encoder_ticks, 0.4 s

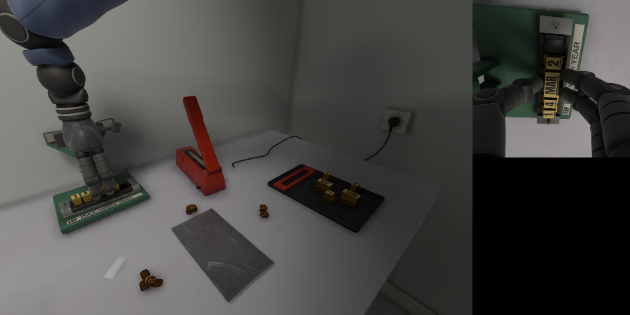R joints 86 -9 -119 47 -67 17 -44, 901 166 65, -3 -1 -100, -97 -24 3, 25, tips 0 -24 176, 15 23 178, -15 23 178. Torso joints 785. Base. Camera 329 82 370, 79 -43 -44, -48 -87 0
3026,1944,689,2580,1289,2243,1550,25,0,-24,176,15,23,178,-15,23,178,785,0,0,2048

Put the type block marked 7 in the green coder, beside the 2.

3045,1987,715,2669,1291,2203,1593,26,0,-25,176,15,23,178,-15,23,178,785,0,0,2048
